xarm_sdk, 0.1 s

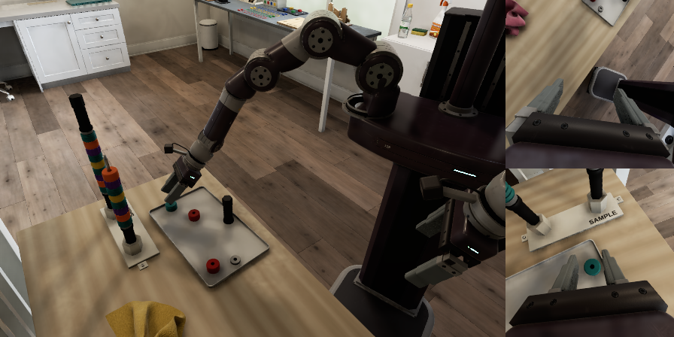R 403 -642 66, 60 -33 -73, -49 -87 -1, 45. L 420 60 327, -5 -40 -92, -98 -16 12, 94. Base. Camera 873 60 763, -63 -49 -60, -61 79 0
right.set_servo_cartesian([402.9, -641.6, 65.9, -179.3, -43.4, -29.7])
right.set_gripper_position(403)
left.set_servo_cartesian([420.4, 59.7, 327.0, 172.5, -22.5, -77.9])
left.set_gripper_position(850)
base.move(0.0, 0.0, 0.0)

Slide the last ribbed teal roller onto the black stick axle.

right.set_servo_cartesian([402.8, -641.3, 63.6, -179.3, -43.4, -29.7])
left.set_servo_cartesian([420.5, 59.5, 327.0, 172.5, -22.5, -77.9])
base.move(-0.2, -0.1, 0.0)
